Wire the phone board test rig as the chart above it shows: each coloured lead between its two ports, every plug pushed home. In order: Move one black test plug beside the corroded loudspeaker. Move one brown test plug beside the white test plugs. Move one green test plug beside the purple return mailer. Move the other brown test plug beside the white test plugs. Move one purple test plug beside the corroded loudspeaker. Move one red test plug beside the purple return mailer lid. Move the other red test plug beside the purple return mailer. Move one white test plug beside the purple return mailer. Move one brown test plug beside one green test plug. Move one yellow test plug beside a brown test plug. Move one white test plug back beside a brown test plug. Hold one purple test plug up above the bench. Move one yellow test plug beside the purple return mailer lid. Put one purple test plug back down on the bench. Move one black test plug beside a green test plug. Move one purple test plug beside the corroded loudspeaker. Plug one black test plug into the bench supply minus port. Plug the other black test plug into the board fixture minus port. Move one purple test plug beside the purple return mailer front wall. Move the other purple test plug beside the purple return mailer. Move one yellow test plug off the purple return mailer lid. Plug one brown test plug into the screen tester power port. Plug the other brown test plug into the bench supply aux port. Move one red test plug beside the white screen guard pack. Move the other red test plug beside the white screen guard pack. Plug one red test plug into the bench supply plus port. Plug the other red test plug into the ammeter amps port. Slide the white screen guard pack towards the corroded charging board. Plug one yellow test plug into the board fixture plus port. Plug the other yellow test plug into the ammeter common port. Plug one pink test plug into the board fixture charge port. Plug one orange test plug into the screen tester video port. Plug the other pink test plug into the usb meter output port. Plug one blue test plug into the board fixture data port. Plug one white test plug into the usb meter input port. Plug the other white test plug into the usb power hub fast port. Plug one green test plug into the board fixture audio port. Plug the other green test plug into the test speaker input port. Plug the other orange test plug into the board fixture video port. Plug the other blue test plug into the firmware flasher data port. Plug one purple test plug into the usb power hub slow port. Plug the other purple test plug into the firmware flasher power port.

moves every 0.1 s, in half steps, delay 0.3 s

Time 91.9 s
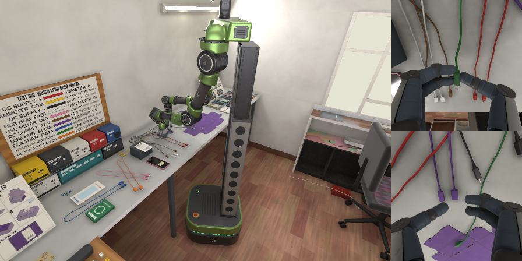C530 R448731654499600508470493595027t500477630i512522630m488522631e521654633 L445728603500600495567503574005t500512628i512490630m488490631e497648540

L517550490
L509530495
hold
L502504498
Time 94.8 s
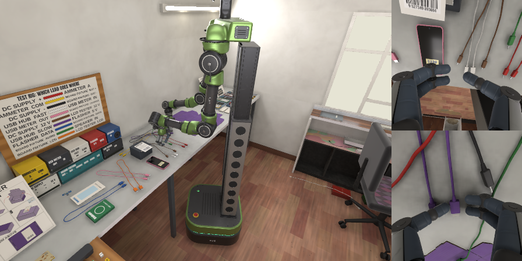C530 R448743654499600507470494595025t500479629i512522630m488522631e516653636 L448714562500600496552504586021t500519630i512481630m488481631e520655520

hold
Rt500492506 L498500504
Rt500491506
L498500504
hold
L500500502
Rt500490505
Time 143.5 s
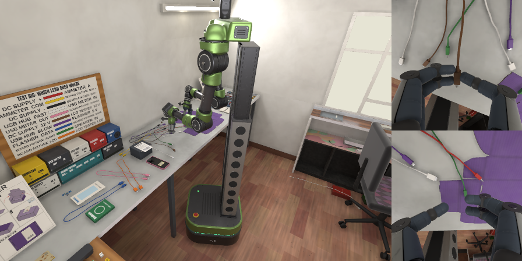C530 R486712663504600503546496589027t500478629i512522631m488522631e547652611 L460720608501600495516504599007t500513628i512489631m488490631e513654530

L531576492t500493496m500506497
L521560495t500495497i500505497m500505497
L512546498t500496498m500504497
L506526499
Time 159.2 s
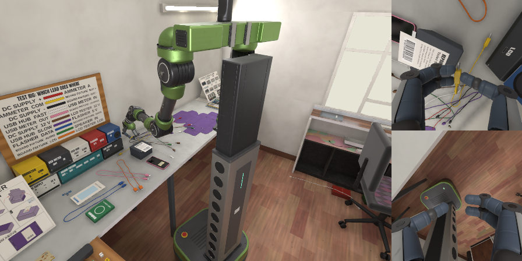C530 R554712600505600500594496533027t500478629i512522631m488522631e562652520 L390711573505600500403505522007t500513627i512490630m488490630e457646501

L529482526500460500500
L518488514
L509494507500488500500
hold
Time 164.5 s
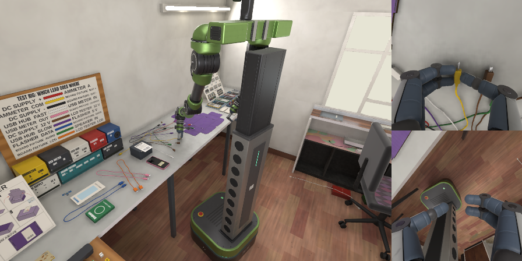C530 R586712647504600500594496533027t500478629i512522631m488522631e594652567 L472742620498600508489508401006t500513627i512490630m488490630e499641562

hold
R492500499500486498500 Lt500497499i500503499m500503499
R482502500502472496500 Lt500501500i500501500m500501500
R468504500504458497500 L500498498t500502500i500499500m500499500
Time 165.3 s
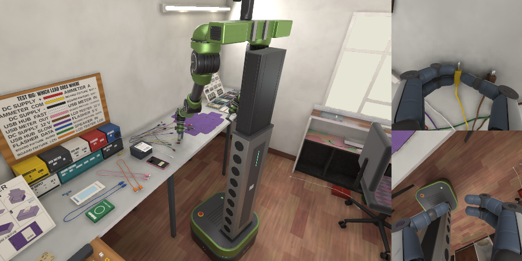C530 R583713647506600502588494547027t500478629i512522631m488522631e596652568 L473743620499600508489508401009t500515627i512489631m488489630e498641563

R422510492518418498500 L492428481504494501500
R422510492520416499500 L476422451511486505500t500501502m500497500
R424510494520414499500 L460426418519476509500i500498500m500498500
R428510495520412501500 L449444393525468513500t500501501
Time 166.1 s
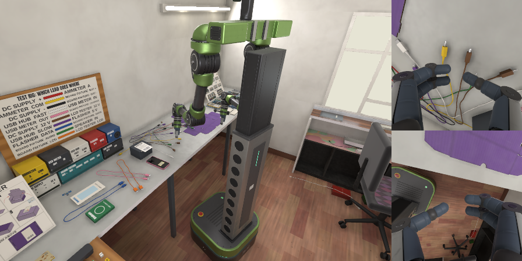C530 R560716647498597523520478596027t500478629i512522631m488522631e603653574 L466727608492598518502518402020t500519629i512482631m488482630e503651540

R434510508515402494500
R434510508513400492500
R432510509511400489500
R430510511508400485500
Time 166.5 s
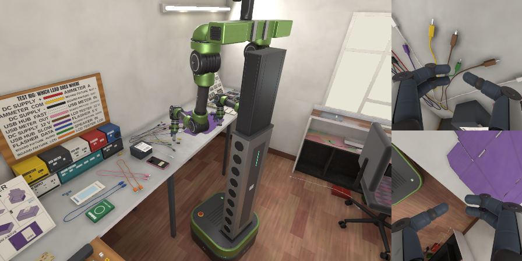C530 R548718647485595529467468589027t500478629i512522631m488522631e604654579 L461725597485596525512527404020t500519629i512481631m488482630e508654526

R428508511506400483500
R424506510503402478500
R424506508499406476500
R425504504496410471500
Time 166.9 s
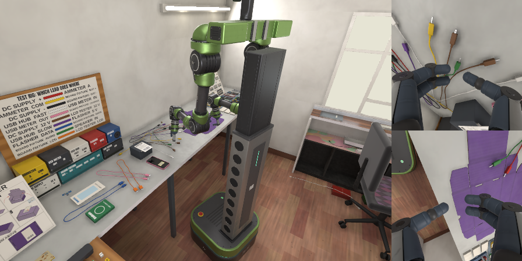C530 R538720649477594525428466561027t500478629i512522631m488522631e600655585 L460725597484595525513527405020t500519629i512481631m488482630e509654525

R428502499492412469500
R428502495494414471500 L500498498
R428504495493416475500
R426506497496416481500
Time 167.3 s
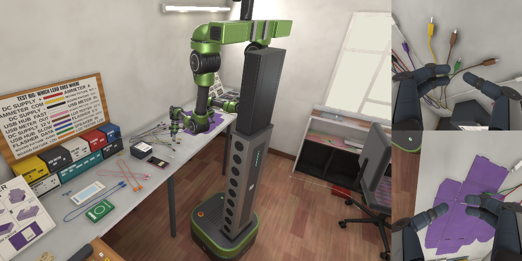C530 R525721651481598511402480508027t500478629i512522631m488522631e589655594 L460725597484596525513527405020t500519629i512481631m488482630e509654525

R426506498498414486500
R425506500499412490500
R425508502499410494500
R425508504498408498500
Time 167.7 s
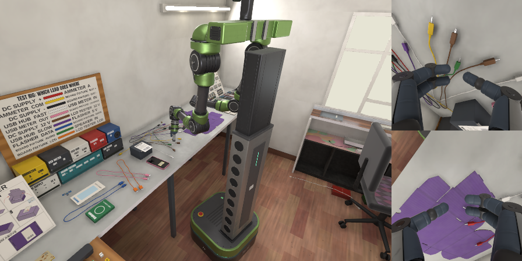C530 R514722650491600502406492468027t500478629i512522631m488522631e577652600 L460725597484596525513527405020t500519629i512481631m488482630e509654525

R425508504498408500500
R427508503498406502500
R427508503500406502500
R429508503500406502500
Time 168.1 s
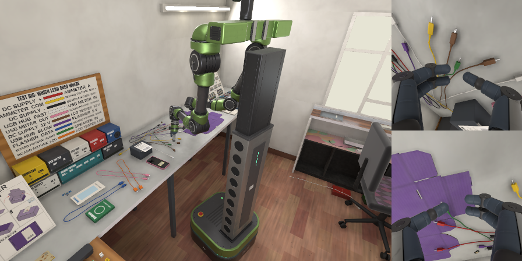C530 R500724651497600497438495422027t500478629i512522631m488522631e569650602 L460725596484596525513527405020t500519629i512481631m488482630e509654525

R427508503501408504500
R427508501501410504500
R430508499503414504500
R434510500503420504500
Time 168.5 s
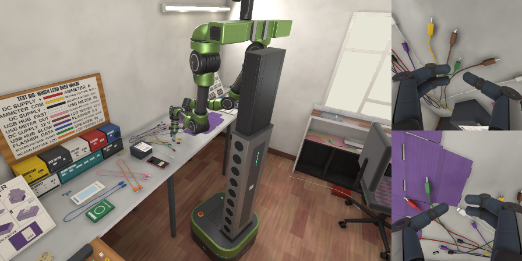C530 R490725651499600495479494402027t500478629i512522631m488522631e564648603 L460725596484596525513527405020t500519629i512481631m488482630e509654525

R442514499504430502500
R456520500502444502500
R470524500500460502500
R484518502498476504500
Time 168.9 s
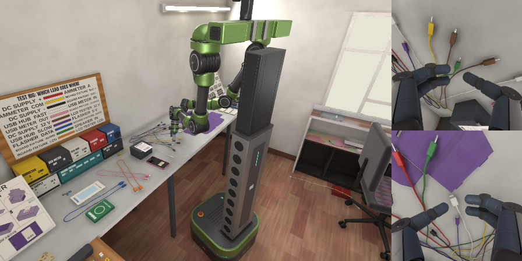C530 R477727651501600496533496406027t500478629i512522631m488522631e559646605 L460725596484596525513527405020t500519629i512481631m488482630e509654525

hold
R500502500500496502500
R502500498
hold
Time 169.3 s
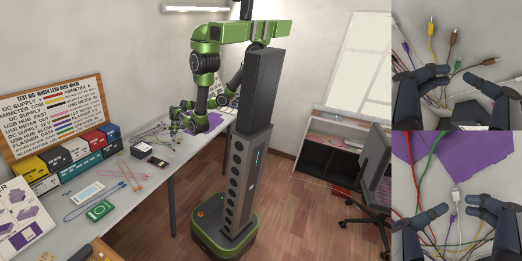C530 R472731651501600496553496415027t500478629i512522631m488522631e555644607 L460725596484596525513527405020t500519629i512481631m488482630e509654525

hold
hold
R501514496
R499530496500502500500
R499546494
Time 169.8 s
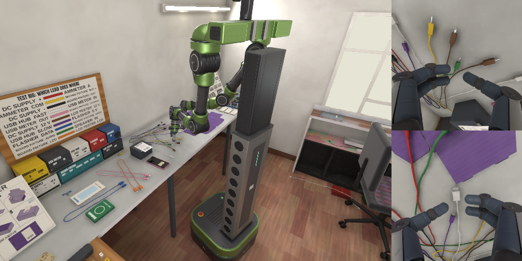C530 R471731651501600496554496416027t500478629i512522631m488522631e555644607 L460725596484596525513527405020t500519629i512481631m488482630e509654525

R499552496
R499548496
R501540496
R502532498
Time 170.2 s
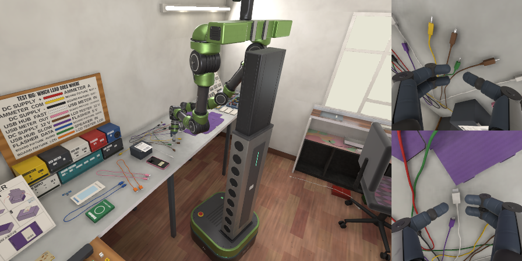C530 R471736651501600496554496416027t500478629i512522631m488522631e552642608 L460725596484595525513527405020t500519629i512481631m488482630e509654525

R504526499
R504516499
Rt500498502
Rt500497503
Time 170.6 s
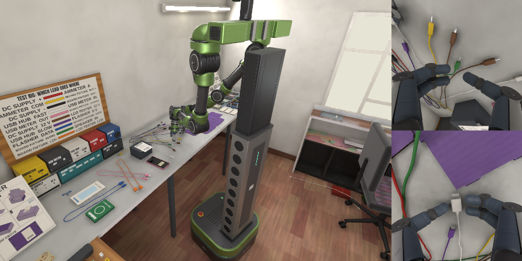C530 R470743651501600496554496416026t500479628i512522631m488522631e546638610 L460725596484595525513527405020t500519629i512481631m488482630e509654525

Rt500496504
hold
Rt500495504
Rt500501503i500495500m500495500
Rt500502503
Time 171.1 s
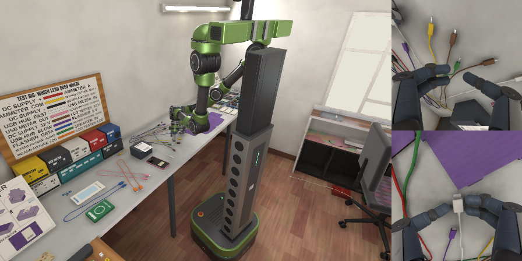C530 R470743651500600497554497416024t500480627i512522630m488522631e543636612 L460725596484595525513527405020t500519629i512481631m488482630e509654525

Rm500495500
Rt500502502i500495500m500495500
Rt500502502i500495500m500495500
Rt500502502m500495500
Rt500498502i500501500m500499500
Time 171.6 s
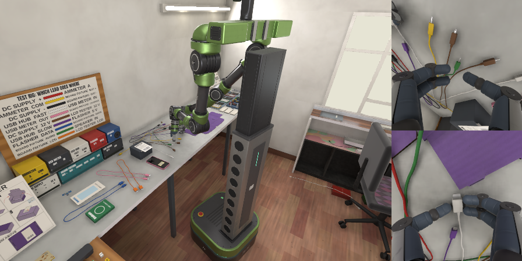C530 R470743652500600497554497416018t500482627i512518630m488518631e543636612 L460725596484595525513527405020t500519629i512481631m488482630e509654525

Rt500501500i500498499m500498498
Rt500505498i500496498m500496497 L500500500
Rt500506498i500495498
Rm500496498
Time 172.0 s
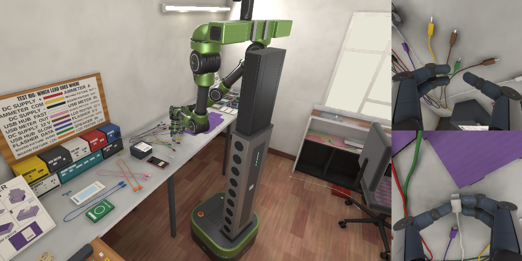C530 R469743651500600497554497416013t500484627i512515630m488514631e543636612 L460725596484595525513527405020t500519629i512481631m488482630e509654525

hold
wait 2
R509498495 L498494488502488496500t500502500i500499500m500499500
R509482495 L491490475505476495500
R505458493 L484484456507462493500
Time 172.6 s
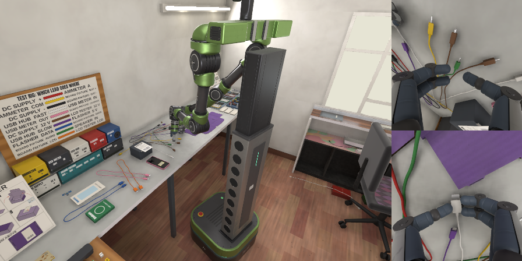C530 R470744651500600496554497416012t500485626i512514629m488514629e543636612 L460725596484595525513527405020t500519629i512481631m488482630e509654525

R495430491 L478478439509452493500
R482404484 L469474425513442494500
R471388478 L463472415515434494500
R459380471500502500500 L455470408519428496500
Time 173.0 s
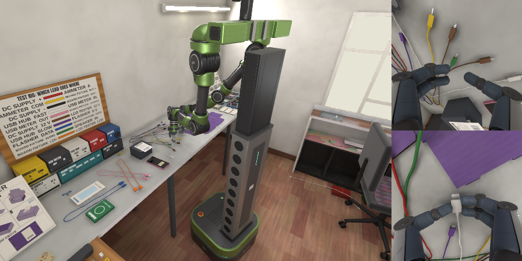C530 R470742651501600496554496416012t500485627i512514630m488514630e547639610 L459724593484595525523528407023t500521629i512481631m488481630e509655523

R452378468 L454468403519424496500
R448380465498504500500 L456466400519420496500
R446382463498506500500 L458464400519418496500
R445384459500510500500 L461464398519418496500
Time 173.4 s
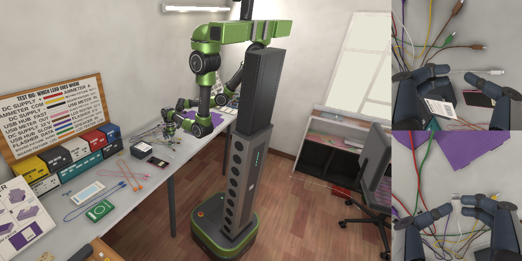C530 R466725648500600496553496416012t500485627i512514630m488514630e552643606 L453719581478594526554534423023t500521629i512481631m488481630e514655516

R445384455500512500500 L461464398517418496500
R446386451500518500500 L460464400517418496500
R446388447500522500500 L458464402515420496500
R450394437500528500500 L460466402515422496500
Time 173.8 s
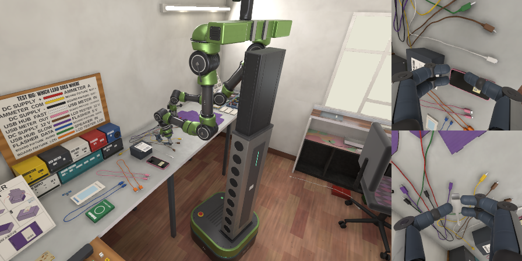C530 R456704641500600496550496413012t500485627i512514630m488514630e548641604 L444713562468592524585539464023t500521629i512481631m488481630e521655511

R455402424500532500500 L460466404512426498500
R461412408498540500500 L463468411512432502500
R467426397498546498500 L468470421510440503500
R476450386500556498500t500506498i500495498m500495499 L476476438507452505500
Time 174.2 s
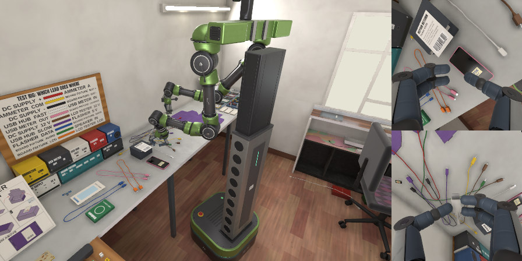C530 R447686632499600496539497408012t500485627i512514630m488514630e540636602 L437708546461591516592538509023t500521629i512481631m488481630e525654512

R485476379500562500500 L482482455505464505500
R503514381500564500500 L491490475
R522546392500560500500 L498494488500490502500
R543574413500554498500t500507497i500494498m500494497
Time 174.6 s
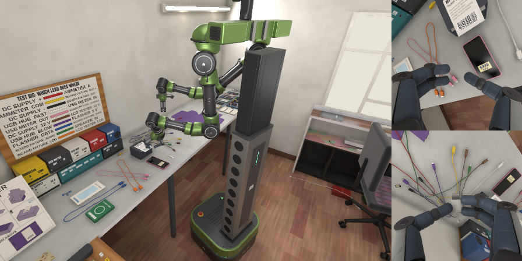C530 R441675615499600496513496401012t500485627i512514630m488514630e531629595 L431703534457590508584537540023t500521629i512481631m488481630e527654514

R559590433500544500500
R571600451500536500500
R576604461500528500500
R575606465500522500500
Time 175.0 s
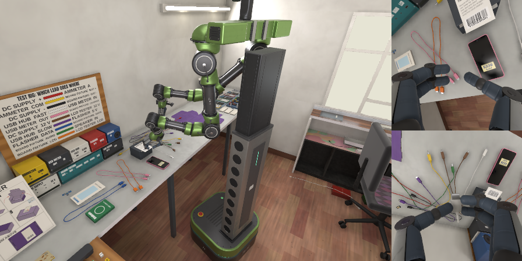C530 R444683598497600497479496402012t500485628i512515630m488514631e528627587 L430702531455589505581538545023t500521629i512481631m488481630e527654515

R575608467498516500500
R573610467498512500500
R573610469500508500500
R570610471500506500500
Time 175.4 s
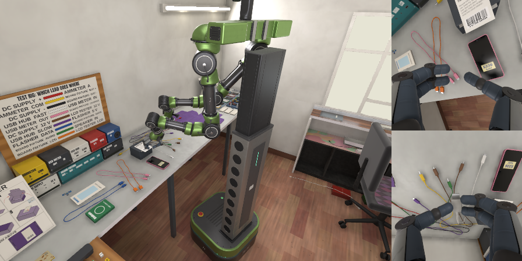C530 R456700592497600498464497407012t500485628i512515630m488514631e536633584 L430702531455589505581538545023t500521629i512481631m488481630e527654515

R568612472
R564610474
R558608475
R549598478
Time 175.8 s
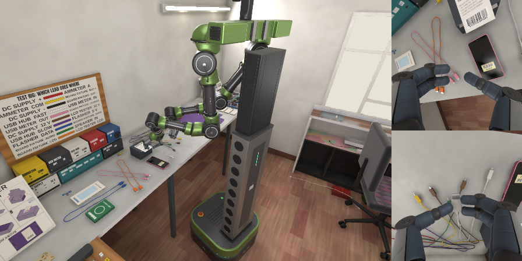C530 R467718587497600498459497409012t500485628i512515630m488514631e544639583 L430702531455589505581538545023t500521629i512481631m488481630e527654515

R539584483
R526566489
R515548494
R508528497
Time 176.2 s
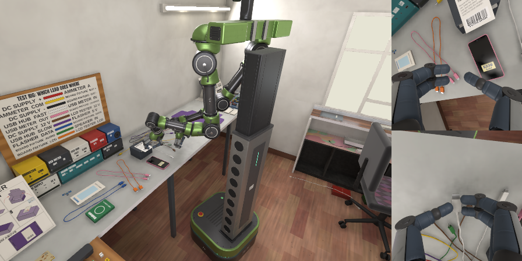C530 R475736583497600497459497409012t500485628i512515631m488514631e546641581 L430702531455589505581538545023t500521629i512481631m488481630e527654515

R504512499
hold
hold
hold
